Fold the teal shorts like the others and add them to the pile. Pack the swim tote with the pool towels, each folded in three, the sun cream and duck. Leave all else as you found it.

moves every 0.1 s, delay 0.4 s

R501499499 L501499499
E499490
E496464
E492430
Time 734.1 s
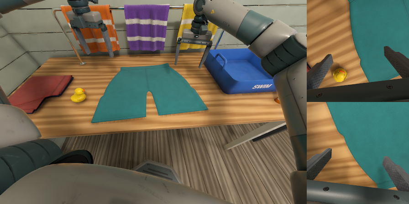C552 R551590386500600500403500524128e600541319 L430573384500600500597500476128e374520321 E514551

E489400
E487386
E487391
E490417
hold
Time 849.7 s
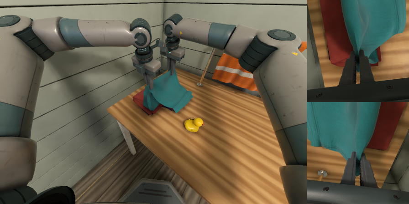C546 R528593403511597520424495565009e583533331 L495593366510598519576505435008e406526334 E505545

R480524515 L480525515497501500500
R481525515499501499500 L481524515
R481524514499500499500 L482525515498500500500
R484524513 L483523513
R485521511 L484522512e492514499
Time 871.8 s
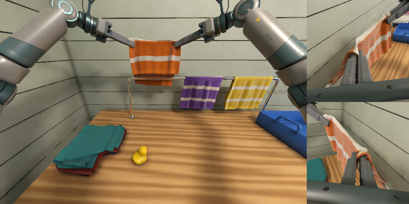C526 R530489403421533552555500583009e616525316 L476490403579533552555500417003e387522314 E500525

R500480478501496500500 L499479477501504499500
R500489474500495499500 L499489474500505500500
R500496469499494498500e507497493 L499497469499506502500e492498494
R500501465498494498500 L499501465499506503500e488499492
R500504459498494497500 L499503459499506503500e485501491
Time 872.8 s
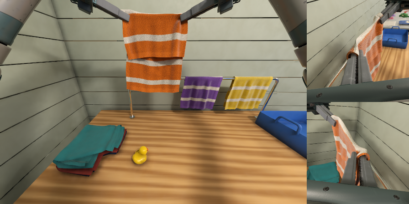C526 R530471382415533542544500590009e617516310 L475472382585533542544501410003e385514309 E500525

R500505481 L500505482
hold
hold
R500499499499499500500
hold
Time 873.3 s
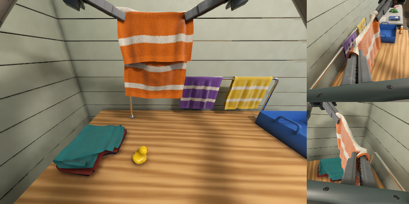C526 R530475367414537536538499592009e624519307 L475475367586537535538501407003e379516306 E500525

hold
hold
hold
hold
B500498500
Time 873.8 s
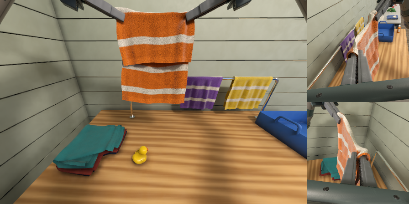C526 R531475366414537535537500593009e624519307 L475476366586537534537500407003e379517305 E500525

B500493500
B499487500
B499482500
B499478499
R502499498 B499473499
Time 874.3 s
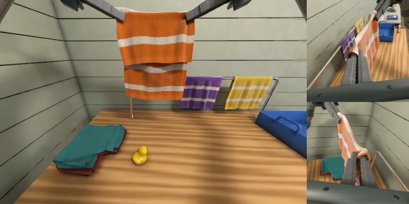C526 R531475366414537535537500593009e625519307 L475476365586537534537500407003e380517305 E500525

B499468500
B499463500
B499458500
B498454499
B498450500
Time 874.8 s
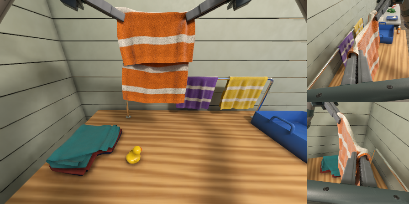C526 R530475366414537535537500593009e626519307 L475476365586537534537500407003e381517305 E500525

B497446499
B498442500
B498439499
B498436500
B497433499
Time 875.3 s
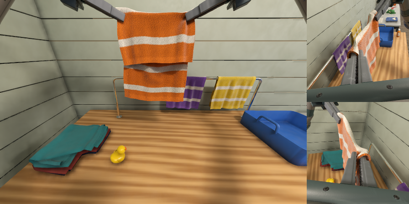C526 R530475366414537535537500593009e627519307 L475476365586537534537500407003e382517305 E500525

B497431500
B497428499
B497426499
B497424499
B497423500
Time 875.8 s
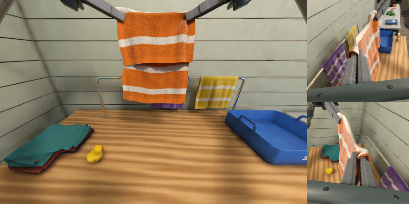C526 R530475366414537535537500593009e627519307 L475476366586537534537500407003e383517305 E500525

B497422500
B497422499
B497421499
B497421499
B497421499
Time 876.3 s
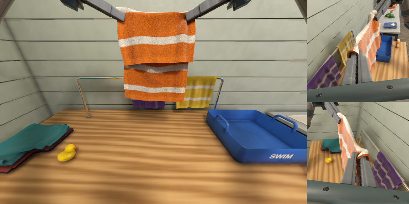C526 R530475366414537535537500593009e628519307 L475476365586537534537500407003e383517305 E500525

B497422499
B497423500
B497425500
B497427499
B497429499
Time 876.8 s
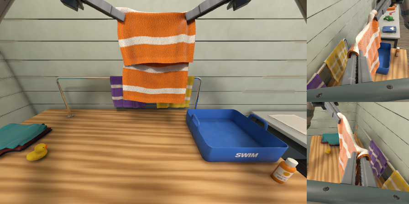C526 R530475366414537535537500593009e628519307 L475476365586537534537500407003e383517305 E500525

B497431499
B497433500
B497436500
B498439500
B498443499
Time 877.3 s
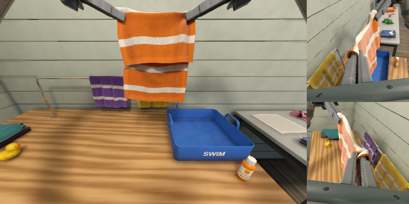C526 R530475366414537535537500593009e627519307 L475476365586537534537500407003e382517305 E500525

B498447499
B498451499
B498455500
B498460500
B498464500
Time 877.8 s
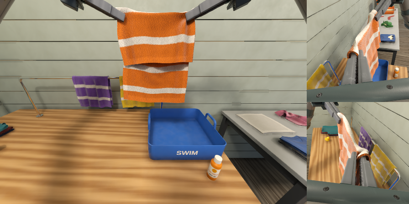C526 R530475366414537535537500593009e626519307 L475476366586537535537500407003e381517305 E500525

B499469499
B499474500
B499479500
B499483500
B500488500
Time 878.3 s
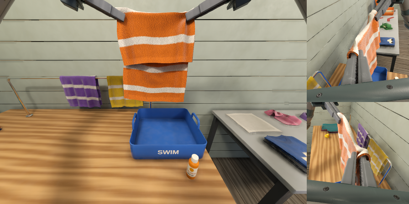C526 R530475366414537535537500593009e625519307 L475476365586537534537500407003e380517305 E500525

hold
hold
hold
hold
hold
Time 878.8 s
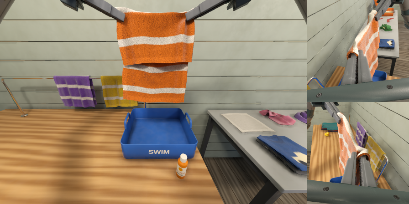C526 R530475366414537535537500593009e623519307 L475476365586537535537500407003e379517306 E500525

hold
hold
hold
hold
hold
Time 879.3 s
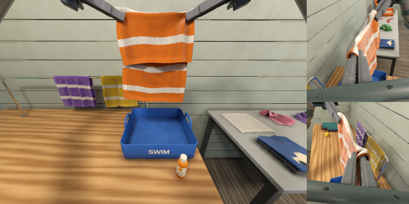C526 R530475366414537535537500593009e624519307 L475476365586537534537500407003e379517305 E500525

E500511
E500534
E500559
E500569
E500555
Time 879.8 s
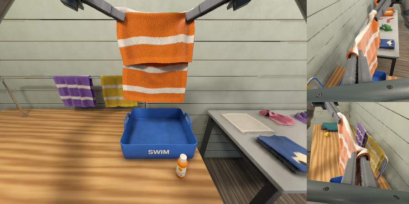C526 R530475366414537535537500593009e624519307 L475476365586537534537500407003e379517305 E500525

hold
hold
hold
hold
hold
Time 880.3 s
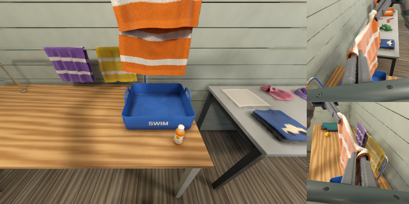C541 R530470366414537534537500593009e624513308 L475470366586537535537500407003e379511306 E500540

hold
hold
hold
hold
hold
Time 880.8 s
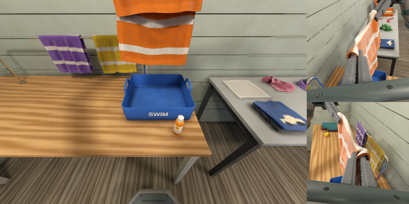C543 R530469367414537534537500593009e624512308 L475470366586537535537500407003e379511306 E500542

hold
hold
hold
hold
hold
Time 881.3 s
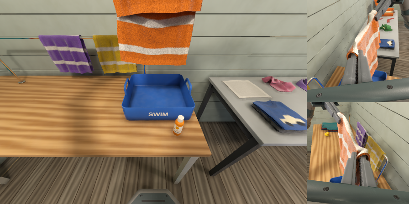C543 R530469367414537534537500593009e624512308 L475470366586537535537500407003e379511306 E500542

R501505496 L501505496
R502511493 L502511493
R504520489500499499500 L503521489500501501500
R505526487 L505526486
R506530486499498498500 L505531485499502502500
R506532487499498498500 L505533486499502502500
R506532487499498498500 L505533487499502502500e487516497
R505533488499498498500 L504534488499501502500
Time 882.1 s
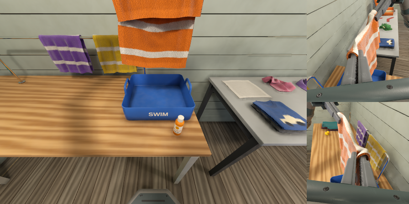C543 R531475364414538534537500593009e628517307 L476475364586538535537501407003e376514306 E500542

R504533489 L504533488499501502500
R504533490500498498500 L504533489499502502500
R504533491 L504533491
R504532492499498498500 L504533493499502502500
R504532493499499498500 L503533493
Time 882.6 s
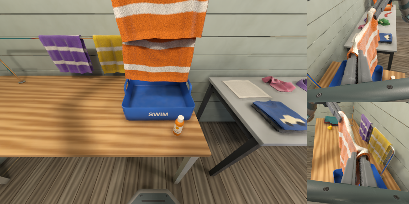C543 R533489359414540532535500594009e635526304 L478490359585541533536500407003e369522304 E500542

R503533493499498498500 L502533493499501502500e491514496
R503533494500499498500 L502533494
R502533495499498498500e510516493 L502533494499501502500
R503533496 L502533495500502502500
R502533496499498498500 L502533496500502502500
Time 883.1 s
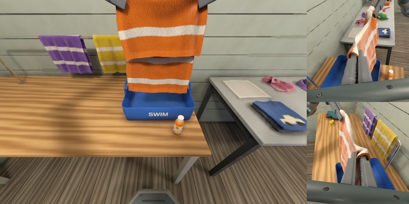C543 R535504357415543530533500594009e641535301 L480505356585543531534500406003e365529303 E500542

R502533497 L501534497499502502500
R501533497500499497500 L501533497
R501533498500498498500 L500533497499501502500
R500533498499498497500 L500533498500501502500
R500535500499498498500 L500534500500502502500e495515498
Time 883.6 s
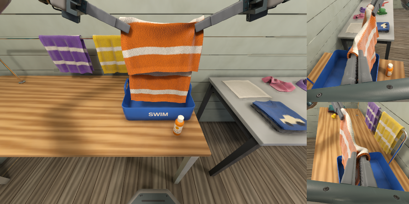C543 R536518355415545527531500595009e646542297 L481519355584545529533500406003e362535301 E500542

R500535501499498498500 L500536502499503502500
R500535503500498498500 L499535503499503502500
R500532505499498498500 L500533505499503503500
R500529508499498497500 L500529508
R500525511 L500525511500502502500
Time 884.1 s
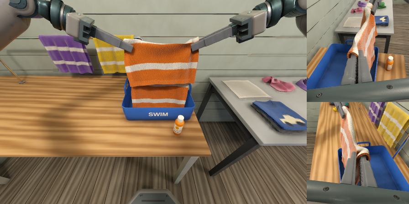C543 R536533355416548525528500596009e648549296 L481534355584548527531500405003e359542300 E500542

R500522518500498498500 L499522517500502502500
R500520523500498498500e491508513 L499519523
R500518529e487506517 L500518529499502502500
R499517531500499498500e486504518 L500517532e510504512
R499518532500499498500e485506518 L500518531500501502500e514511516
